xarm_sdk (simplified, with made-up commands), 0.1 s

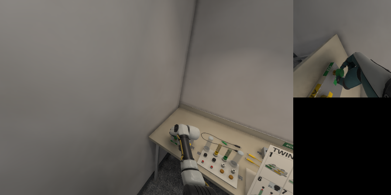R 672 -129 64, 41 -23 -88, 49 87 0, 12, tips 16 29 124, 16 66 125, 6 45 62, -10 43 56, -22 42 51. Base. Camera 84 10 719, 86 12 -49, 14 -99 0
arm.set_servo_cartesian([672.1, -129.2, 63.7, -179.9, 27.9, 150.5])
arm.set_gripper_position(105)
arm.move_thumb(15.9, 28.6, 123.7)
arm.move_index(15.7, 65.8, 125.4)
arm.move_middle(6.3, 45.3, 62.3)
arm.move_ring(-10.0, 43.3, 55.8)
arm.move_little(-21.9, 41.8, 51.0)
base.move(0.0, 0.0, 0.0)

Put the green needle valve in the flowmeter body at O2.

arm.set_servo_cartesian([672.0, -129.4, 58.0, -179.8, 27.8, 150.5])
arm.set_gripper_position(0)
arm.move_thumb(16.3, 41.9, 119.7)
arm.move_index(17.3, 52.7, 121.9)
arm.move_middle(6.4, 45.3, 62.2)
arm.move_ring(-10.1, 43.6, 55.6)
arm.move_little(-21.6, 41.8, 51.1)
